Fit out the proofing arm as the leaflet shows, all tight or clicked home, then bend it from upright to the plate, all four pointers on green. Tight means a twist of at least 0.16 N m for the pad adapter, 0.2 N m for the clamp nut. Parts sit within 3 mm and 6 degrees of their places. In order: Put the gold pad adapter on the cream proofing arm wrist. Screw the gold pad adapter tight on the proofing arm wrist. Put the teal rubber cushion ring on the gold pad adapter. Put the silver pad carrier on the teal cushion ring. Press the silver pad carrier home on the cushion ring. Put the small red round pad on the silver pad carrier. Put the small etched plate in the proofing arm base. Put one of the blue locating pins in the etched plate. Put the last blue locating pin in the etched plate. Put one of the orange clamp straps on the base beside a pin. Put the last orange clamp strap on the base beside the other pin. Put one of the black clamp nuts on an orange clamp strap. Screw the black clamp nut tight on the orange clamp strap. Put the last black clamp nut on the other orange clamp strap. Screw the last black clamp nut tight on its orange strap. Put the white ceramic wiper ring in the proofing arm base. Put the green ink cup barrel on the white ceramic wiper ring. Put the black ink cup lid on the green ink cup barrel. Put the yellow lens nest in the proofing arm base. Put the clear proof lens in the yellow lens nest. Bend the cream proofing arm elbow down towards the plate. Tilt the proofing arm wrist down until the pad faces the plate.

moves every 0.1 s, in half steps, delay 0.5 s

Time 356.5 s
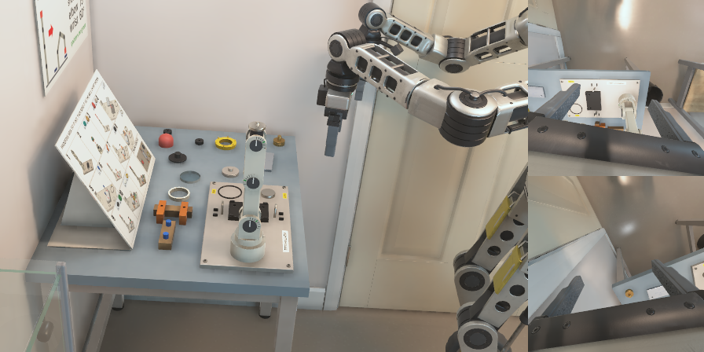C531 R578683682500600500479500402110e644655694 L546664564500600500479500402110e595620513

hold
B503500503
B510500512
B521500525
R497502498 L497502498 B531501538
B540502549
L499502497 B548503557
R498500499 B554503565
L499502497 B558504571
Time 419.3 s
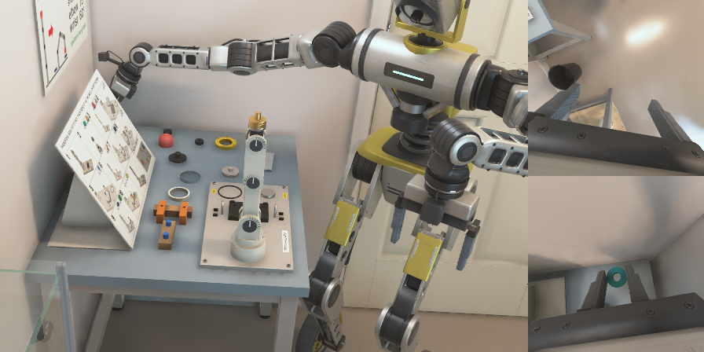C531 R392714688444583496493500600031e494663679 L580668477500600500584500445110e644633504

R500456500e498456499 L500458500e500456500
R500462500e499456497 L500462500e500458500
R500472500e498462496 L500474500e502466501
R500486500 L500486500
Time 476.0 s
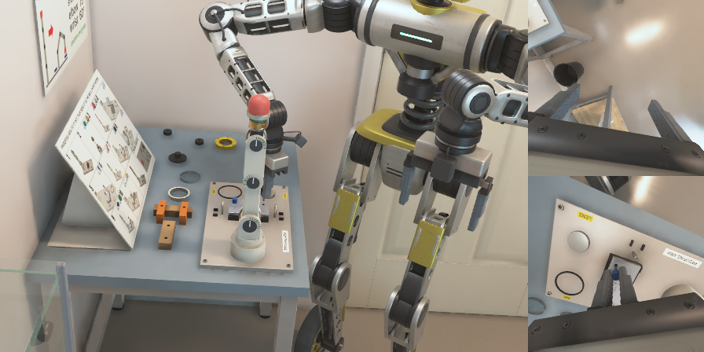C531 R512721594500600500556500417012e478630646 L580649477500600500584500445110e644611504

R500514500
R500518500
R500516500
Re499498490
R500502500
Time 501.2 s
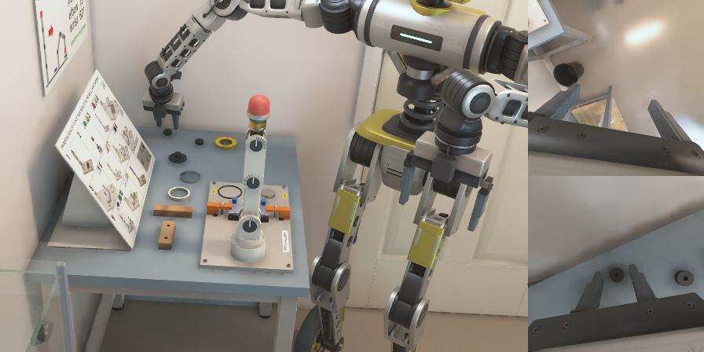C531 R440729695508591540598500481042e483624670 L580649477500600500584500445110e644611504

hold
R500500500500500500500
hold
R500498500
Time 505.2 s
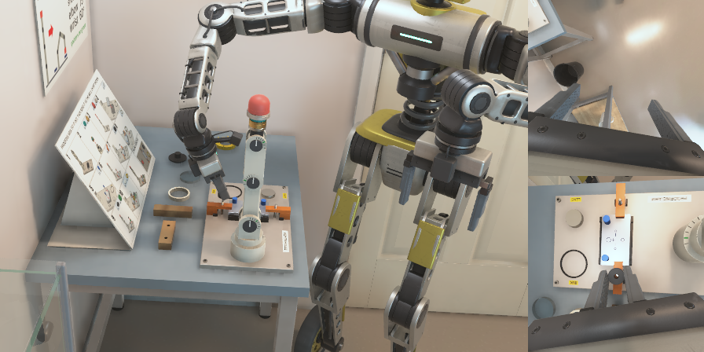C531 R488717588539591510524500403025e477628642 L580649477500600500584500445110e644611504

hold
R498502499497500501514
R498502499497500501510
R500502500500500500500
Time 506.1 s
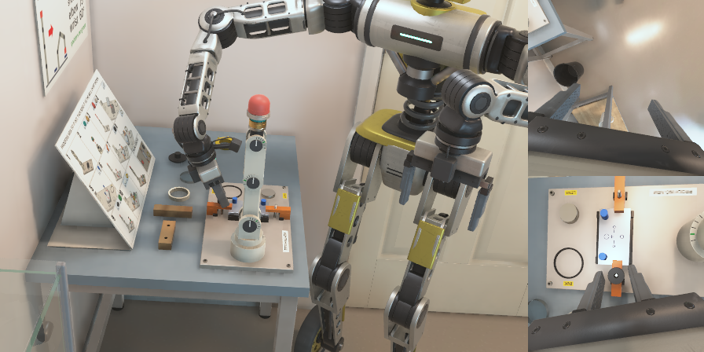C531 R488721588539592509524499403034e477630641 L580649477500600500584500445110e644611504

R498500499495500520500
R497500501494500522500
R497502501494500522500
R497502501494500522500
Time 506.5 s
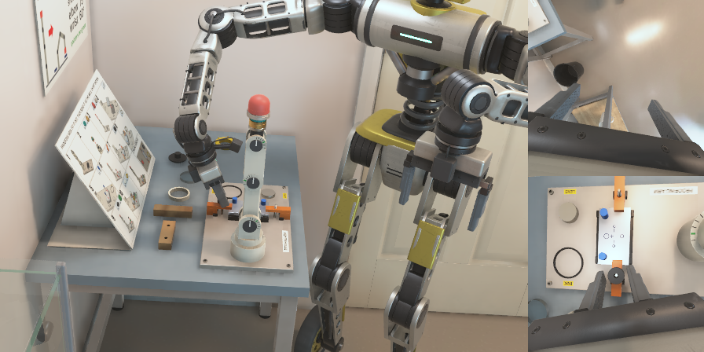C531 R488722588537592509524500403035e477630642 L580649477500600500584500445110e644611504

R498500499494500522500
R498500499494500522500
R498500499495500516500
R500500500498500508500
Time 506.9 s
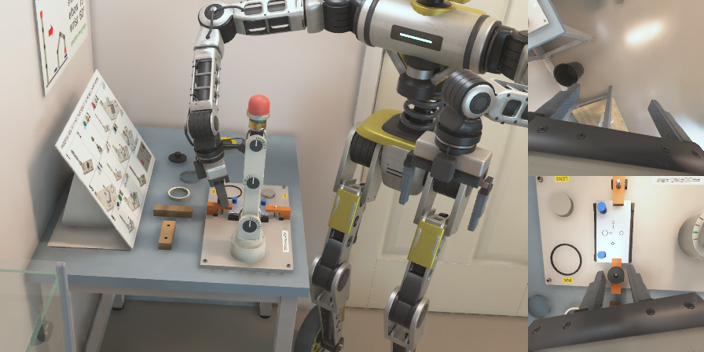C531 R487722588521598505525500403035e477627645 L580649477500600500584500445110e644611504

hold
hold
hold
R500504500501500503500
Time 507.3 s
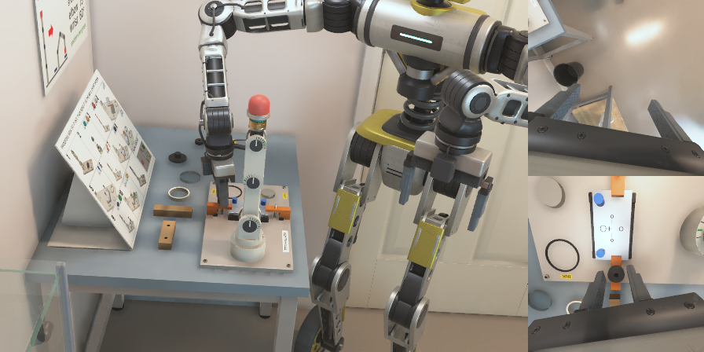C531 R487722588505600501525500403035e477627647 L580649477500600500584500445110e644611504

R500506500499494506500
R500504500498458503500e499492495
R499500502499420502500
R498500499500402500500
R500500500500398500500
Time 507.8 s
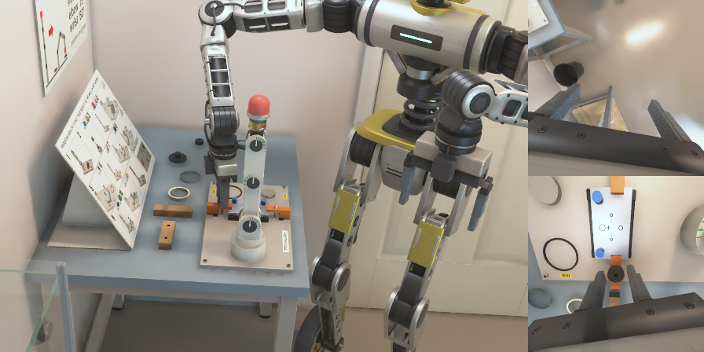C531 R487722588503600500525500403035e477627647 L580649477500600500584500445110e644611504

R500500500500398500500e498492492
R500500500500398500500
R501498498500398500500
R500500500500398500500
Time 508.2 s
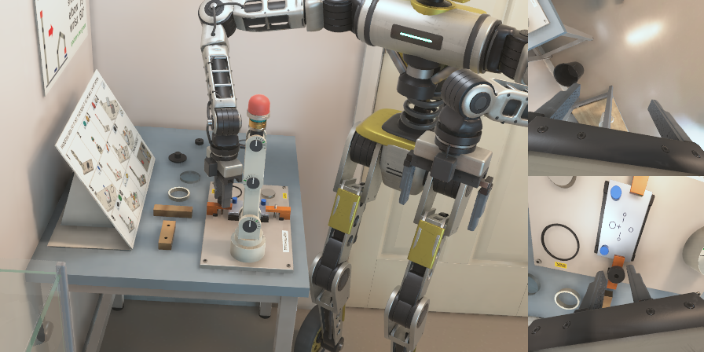C531 R487722588500600500561500421035e477626646 L580649477500600500584500445110e644611504

R500500500500398500500e498488492
R500500500500400500500
R500500500500400500500
R500500500500398500500
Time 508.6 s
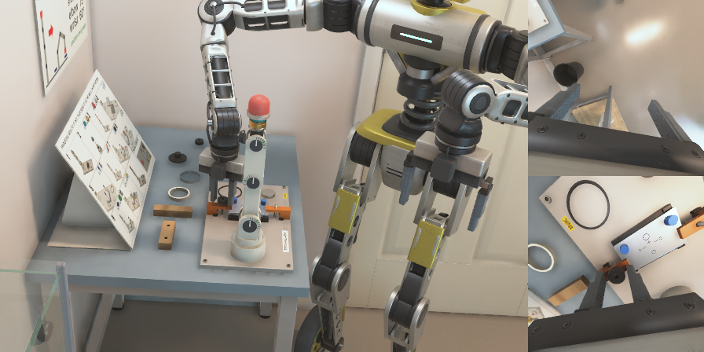C531 R487722588500600500599500485035e476624645 L580649477500600500584500445110e644611504

R498500499500398500500
R500500500500398500500e499492490
R500500500500398500500
R500500500500398500500e500500504
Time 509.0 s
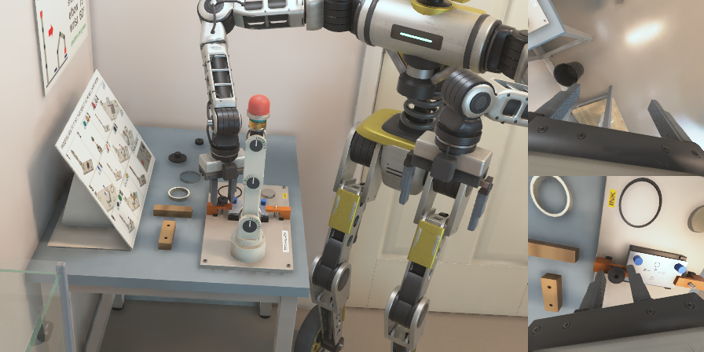C531 R487722588500600500582500558035e476623643 L580649477500600500584500445110e644611504

R500500500500398500500
R500500500500406500500
R501500498500442500500
R500500500500478500500
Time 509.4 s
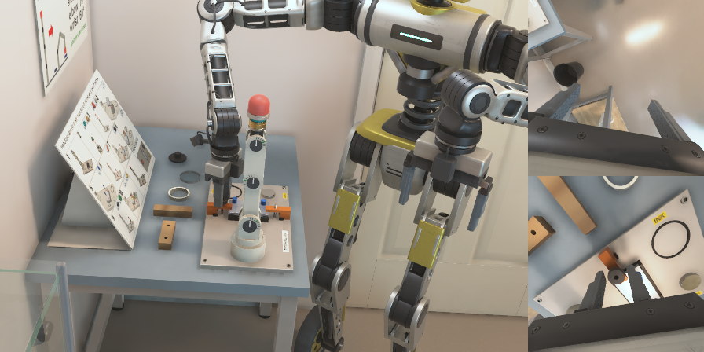C531 R487723588500600500528499596035e476622642 L580649477500600500584500445110e644611504

hold
R499500502500500500477
R500500500500502500500
hold
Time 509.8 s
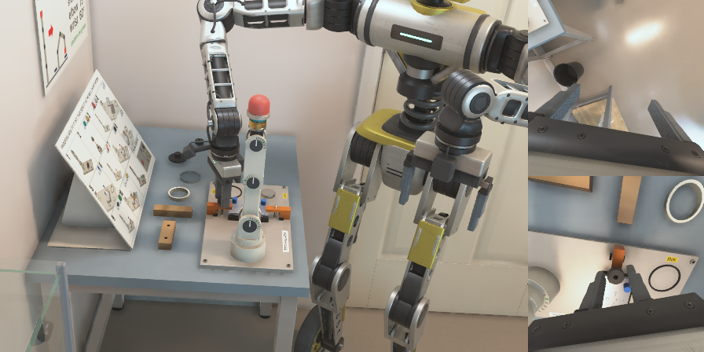C531 R487722588500600500450500587035e476622642 L580649477500600500584500445110e644611504

hold
R500500500500508500500
R500500500500546500500
R500500500500588500500
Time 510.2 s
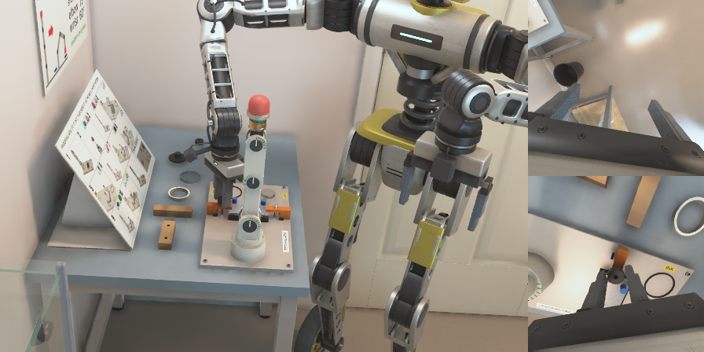C531 R487722588500600500446500584025e476622642 L580649477500600500584500445110e644611504

R500500500500606500500e501504503
R500500500500610500500
R500500500500610500500
R500500500500610500500
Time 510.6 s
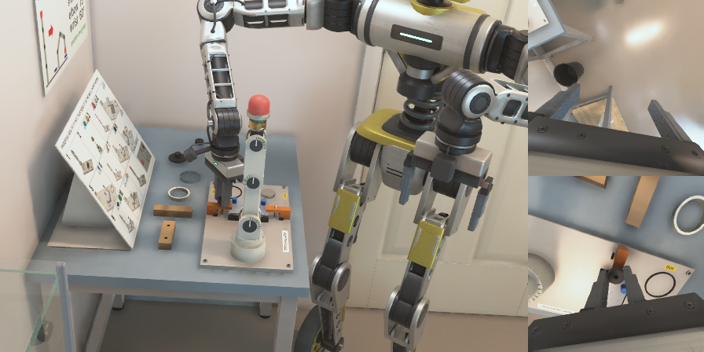C531 R487722588500600500449500586025e476622642 L580649477500600500584500445110e644611504

R500500500500610500500
R500500500500610500500e501504503
R500500500500610500500
R500500500500610500500
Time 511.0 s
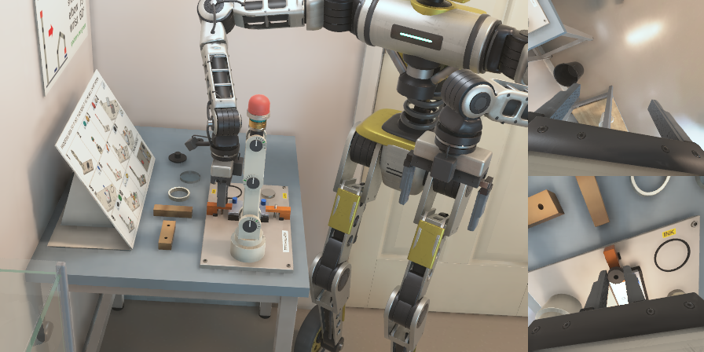C531 R487722588500600500519500598025e476623643 L580649477500600500584500445110e644611504

R498500499500612500500
R498500499500612500500e501502503
R498500499500610500500
R498500499500610500500
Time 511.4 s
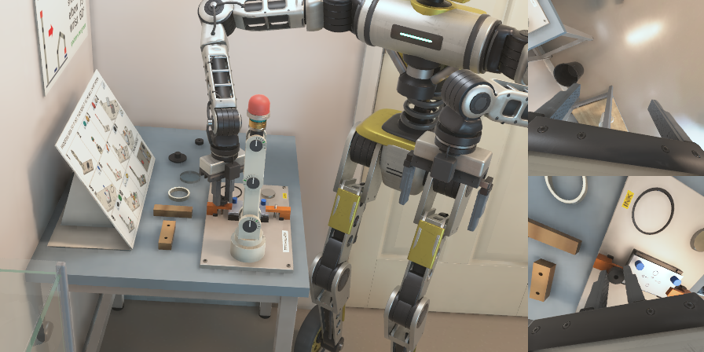C531 R487723588500600500590500543025e477625645 L580649477500600500584500445110e644611504

R498500499500610500500
R498500499500610500500
R498500499500610500500e501502503
R498500499500612500500
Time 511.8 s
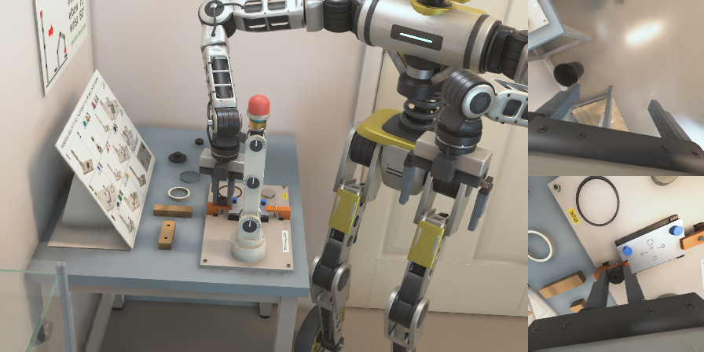C531 R487723588500600500592500462025e477626646 L580649477500600500584500445110e644611504

R497498501500612500500
R497498501500610500500
R497498501502610501500
R497498501502604501500e500502500
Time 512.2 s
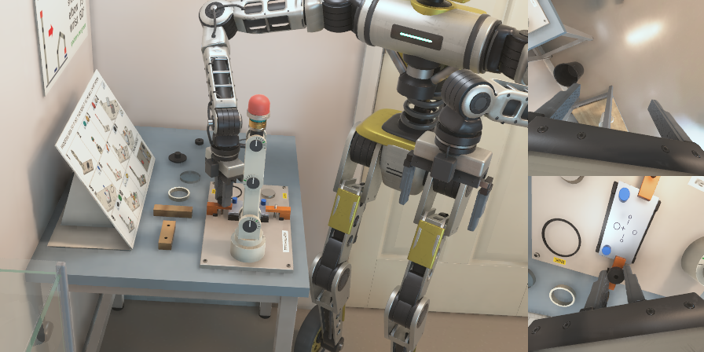C531 R487723588500600500544500410025e477628647 L580649477500600500584500445110e644611504

R497498501500564500500
R497498501500522500500
hold
hold
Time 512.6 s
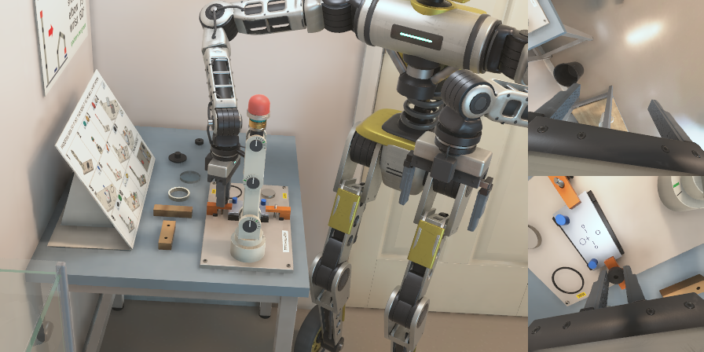C531 R487723588500600500454500411025e478630649 L580649477500600500584500445110e644611504

R497498501502500501514
R497498501502500501510
hold
hold
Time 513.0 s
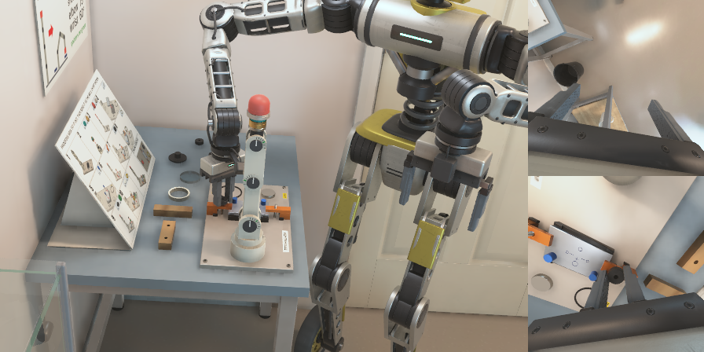C531 R487723588500600500424500436024e478630648 L580649477500600500584500445110e644611504

R502502501500492500500
R502502501500454500500
R502500501500412500500
R500500500498392499500
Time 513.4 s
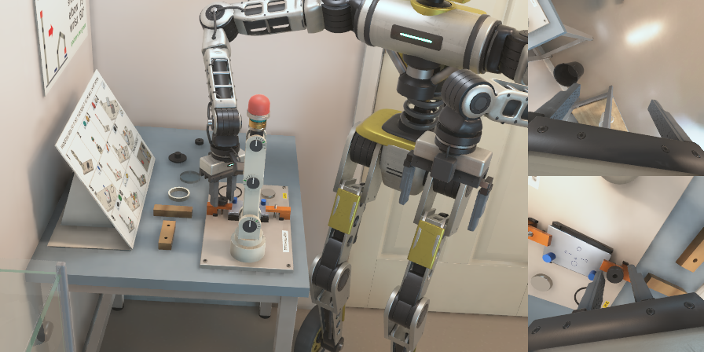C531 R487722588500600500423500436034e478630648 L580649477500600500584500445110e644611504

R500500500500390500500e497488494
R498500499500390500500
R501500498500388500500
R500500500500388500500
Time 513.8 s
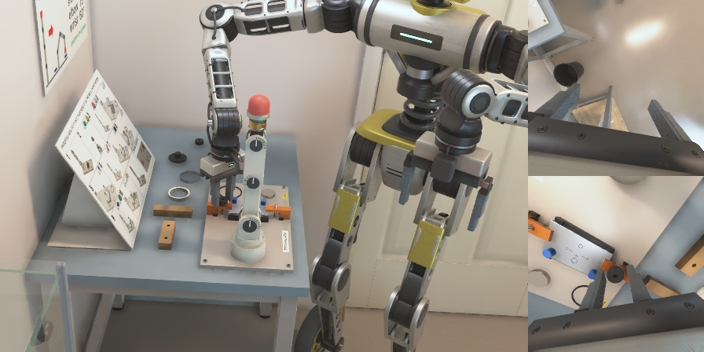C531 R487723588500600500433500426034e478630648 L580649477500600500584500445110e644611504

R500498500500390500500
R499500502500390500500e498492492
R500500500500390500500
R500500500500390500500
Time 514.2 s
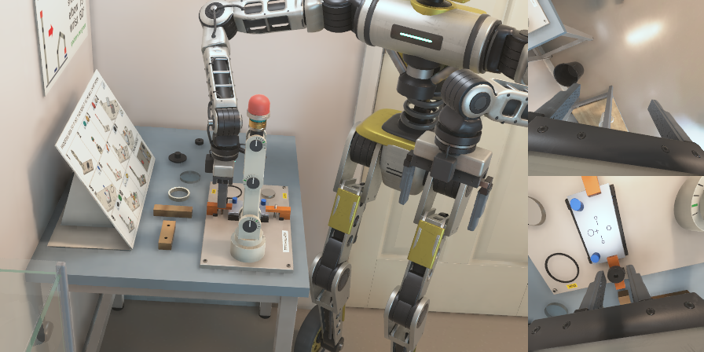C531 R487722588500600500509500400034e477628647 L580649477500600500584500445110e644611504

R500500500500390500500
R500500500500390500500e498490492
R500500500500388500500
R500500500500388500500
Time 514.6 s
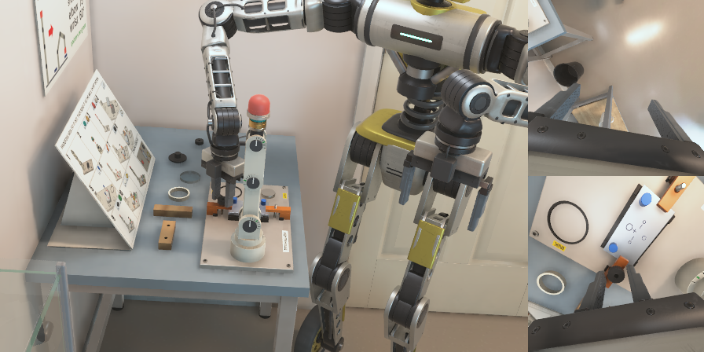C531 R487723588500600500580500440034e477627647 L580649477500600500584500445110e644611504

R500500500500390500500
R500500500499390502500e498490492
R500500500499390502500
R500500500500390500500
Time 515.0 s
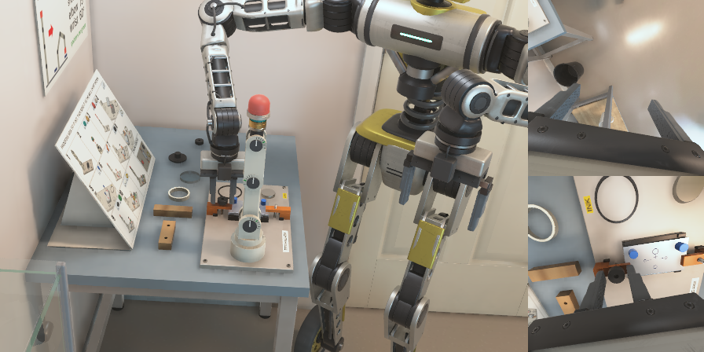C531 R487722588501600500598500518034e477625646 L580649477500600500584500445110e644611504

R500500500500388500500
R500500500500388500500e498488492
R500500500500398500500
R500500500500436500500
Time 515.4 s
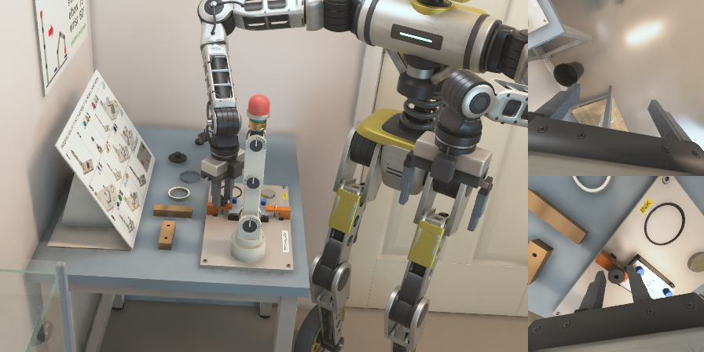C531 R487723588500600500552500585034e476624644 L580649477500600500584500445110e644611504

hold
R500500500500496500500
R500500500500500500477
hold
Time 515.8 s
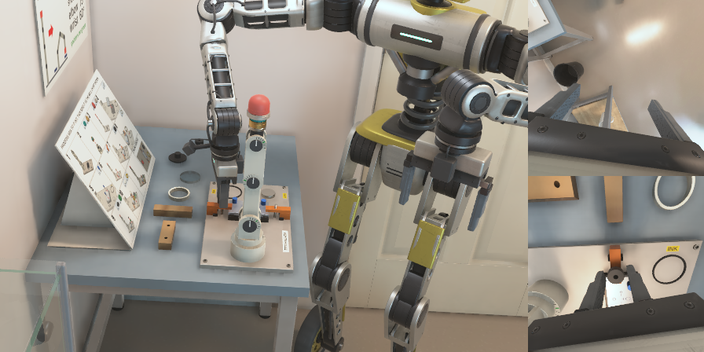C531 R487723588500600500471500596034e476622643 L580649477500600500584500445110e644611504

hold
hold
R500500500500508500500
R500500500502546501500
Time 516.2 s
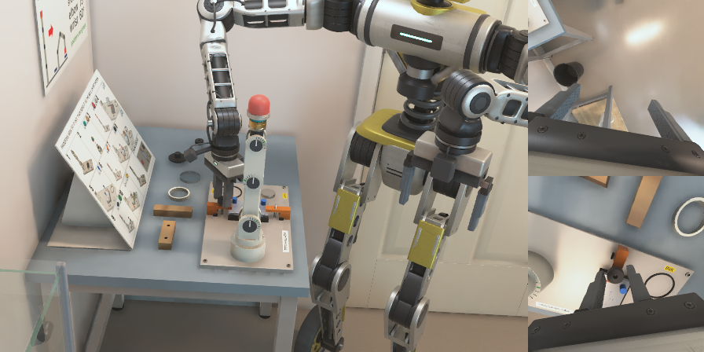C531 R487723588500600500445500584034e476621642 L580649477500600500584500445110e644611504

R500500500502588501500
R500500500500608500500
R500500500500610500500e501504503
R500500500500610500500
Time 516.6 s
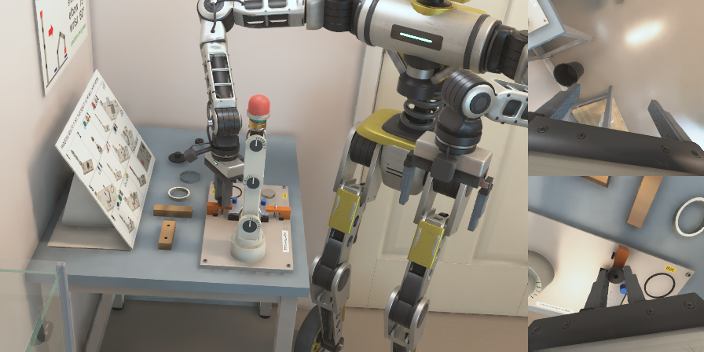C531 R487723588500600500446500584025e476621642 L580649477500600500584500445110e644611504

R500500500500610500500
R500500500500612500500
R500498500500612500500e501504503
R500498500500610500500
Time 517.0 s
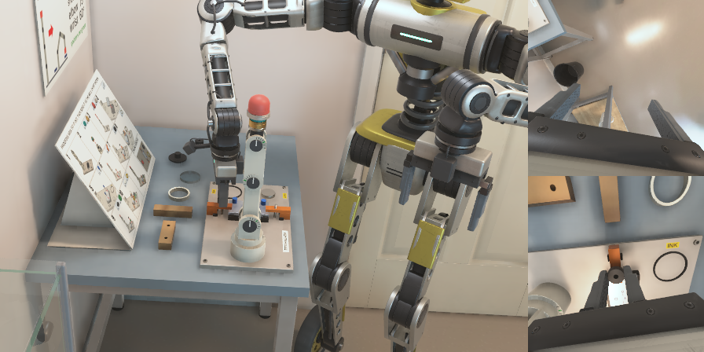C531 R487723588500600500508500600025e476623643 L580649477500600500584500445110e644611504

R498498499500610500500
R498498499500610500500
R498498499500612500500
R498498499500612500500e501502503
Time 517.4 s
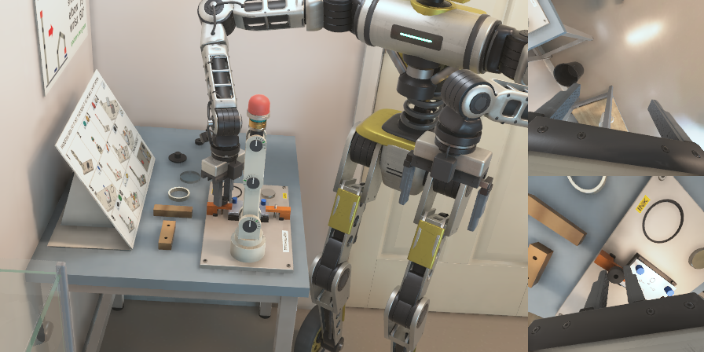C531 R487723588500600500579500561025e476625645 L580649477500600500584500445110e644611504

R498498499500610500500
R498498499500610500500
R498498499500612500500
R498498499500612500500e501502503
